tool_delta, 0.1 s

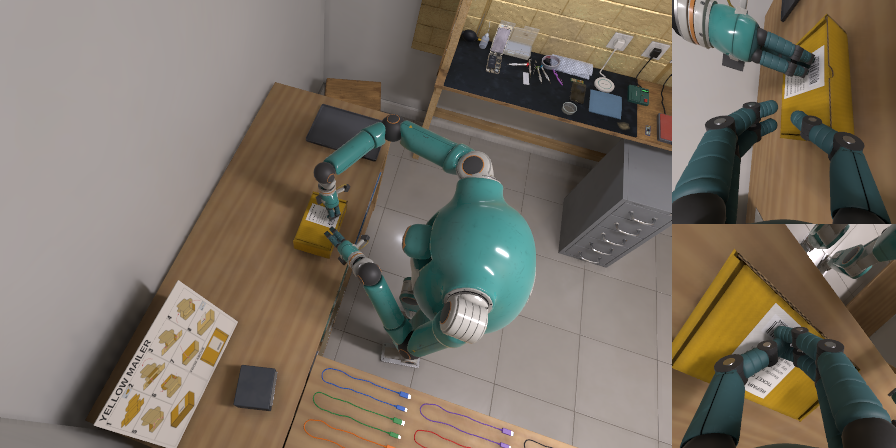R 39 1424 794, 13 98 -13, 46 -17 -87, 0, tips 0 -2 141, 12 -2 144, -12 -2 144. L 41 1357 677, -47 42 77, 50 85 -16, 14, tips 0 16 145, 12 -15 146, -12 -15 146. Base. Camera 1510, 3 88 47, 100 -4 0

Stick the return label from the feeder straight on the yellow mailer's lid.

R500499506500500500500t500519488i500484490m500484491 L500501500500500500501t500500500i500500500m500501500 B500500500
